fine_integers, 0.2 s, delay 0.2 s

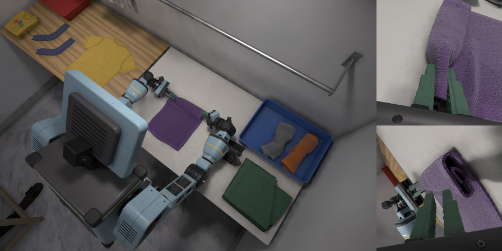R 634 -100 65, 13 85 -51, -34 -44 -83, 11. L 632 141 21, 13 -89 -43, -99 -15 1, 12. Base. Camera 202 -385 1267, 25 25 -94, 61 -79 -5
63448,-10010,6473,-20582,4402,722,1078,63221,14076,2062,16615,-14213,10490,1201,0,0,0

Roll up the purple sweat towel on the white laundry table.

63106,-12292,7522,-20577,4396,746,1078,63219,14083,1963,16628,-14219,10477,930,0,-5,1
